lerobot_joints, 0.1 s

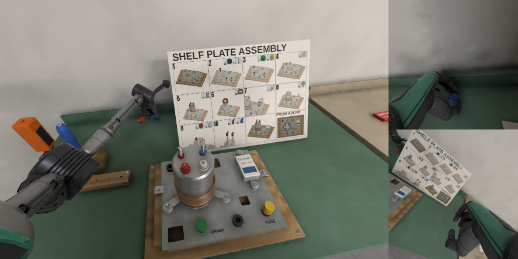R joints 47 76 -1 118 90 -94 12, 428 -331 337, 0 0 -100, 94 34 1, 10, tips 18 29 107, 17 65 108, 6 44 74, -10 40 66, -22 39 59. L joints 57 30 -30 55 15 -65 67, 703 399 20, 19 -14 -97, -59 -81 0, 30, tips 15 -24 124, 24 -69 125, 6 -69 125, -10 -40 66, -21 -39 60. Torso joints 234. Base. Head 16 34. Camera 144 24 493, 71 23 -66, 27 -96 -4
{"right_j1.pos": 47.4, "right_j2.pos": 76.2, "right_j3.pos": -0.6, "right_j4.pos": 117.6, "right_j5.pos": 90.0, "right_j6.pos": -93.8, "right_j7.pos": 12.3, "right_grip.pos": 11, "right_thumb_x.pos": 17.6, "right_thumb_y.pos": 29.0, "right_thumb_z.pos": 106.6, "right_index_x.pos": 17.5, "right_index_y.pos": 65.3, "right_index_z.pos": 108.3, "right_middle_x.pos": 6.3, "right_middle_y.pos": 43.5, "right_middle_z.pos": 74.0, "right_ring_x.pos": -10.0, "right_ring_y.pos": 40.0, "right_ring_z.pos": 65.9, "right_little_x.pos": -21.7, "right_little_y.pos": 39.1, "right_little_z.pos": 59.1, "left_j1.pos": 57.3, "left_j2.pos": 30.0, "left_j3.pos": -30.1, "left_j4.pos": 54.9, "left_j5.pos": 15.3, "left_j6.pos": -65.4, "left_j7.pos": 67.2, "left_grip.pos": 31, "left_thumb_x.pos": 15.0, "left_thumb_y.pos": -24.1, "left_thumb_z.pos": 124.4, "left_index_x.pos": 23.7, "left_index_y.pos": -69.3, "left_index_z.pos": 125.2, "left_middle_x.pos": 6.1, "left_middle_y.pos": -69.0, "left_middle_z.pos": 125.2, "left_ring_x.pos": -9.9, "left_ring_y.pos": -40.4, "left_ring_z.pos": 66.3, "left_little_x.pos": -21.4, "left_little_y.pos": -39.1, "left_little_z.pos": 59.7, "t1.pos": 234.3, "forward.pos": 0.0, "left.pos": 0.0, "turn_left.pos": 0.0, "pan.pos": 16.0, "tilt.pos": 34.1}

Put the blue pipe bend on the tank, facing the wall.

{"right_j1.pos": 47.4, "right_j2.pos": 76.2, "right_j3.pos": -0.6, "right_j4.pos": 117.6, "right_j5.pos": 90.0, "right_j6.pos": -93.8, "right_j7.pos": 12.3, "right_grip.pos": 11, "right_thumb_x.pos": 17.7, "right_thumb_y.pos": 28.6, "right_thumb_z.pos": 106.6, "right_index_x.pos": 17.5, "right_index_y.pos": 64.6, "right_index_z.pos": 108.2, "right_middle_x.pos": 6.3, "right_middle_y.pos": 43.7, "right_middle_z.pos": 73.8, "right_ring_x.pos": -10.1, "right_ring_y.pos": 39.8, "right_ring_z.pos": 65.5, "right_little_x.pos": -21.2, "right_little_y.pos": 39.7, "right_little_z.pos": 58.6, "left_j1.pos": 57.3, "left_j2.pos": 30.0, "left_j3.pos": -30.1, "left_j4.pos": 55.0, "left_j5.pos": 15.3, "left_j6.pos": -65.4, "left_j7.pos": 67.2, "left_grip.pos": 22, "left_thumb_x.pos": 15.0, "left_thumb_y.pos": -29.3, "left_thumb_z.pos": 124.4, "left_index_x.pos": 23.7, "left_index_y.pos": -65.1, "left_index_z.pos": 125.2, "left_middle_x.pos": 6.1, "left_middle_y.pos": -63.7, "left_middle_z.pos": 125.2, "left_ring_x.pos": -10.0, "left_ring_y.pos": -40.7, "left_ring_z.pos": 66.4, "left_little_x.pos": -20.7, "left_little_y.pos": -38.6, "left_little_z.pos": 59.7, "t1.pos": 234.3, "forward.pos": -0.1, "left.pos": 0.0, "turn_left.pos": 0.0, "pan.pos": 16.1, "tilt.pos": 34.1}
